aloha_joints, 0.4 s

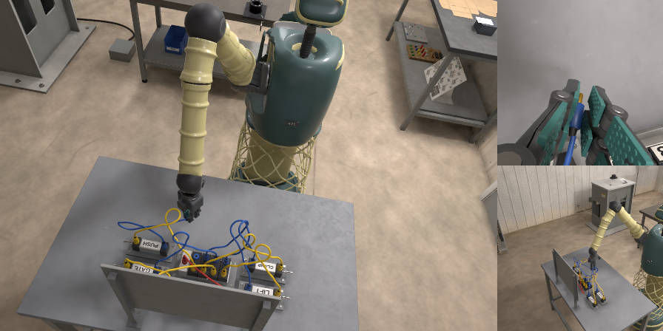R joints 147 15 -8 118 -16 -29 40, 630 -366 92, -1 1 -100, 65 76 0, 13. Torso joints 640. Base. Camera 1301 -243 1299, -61 5 -79, -6 99 11
[2.565, 0.261, -0.133, 2.051, -0.282, -0.512, 0.697, 0.12, 0.640, 0.000, 0.000, 0.000]

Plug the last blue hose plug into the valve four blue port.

[2.579, 0.024, -0.172, 2.135, -0.441, -0.018, 0.630, 0.07, 0.640, 0.000, 0.000, 0.001]
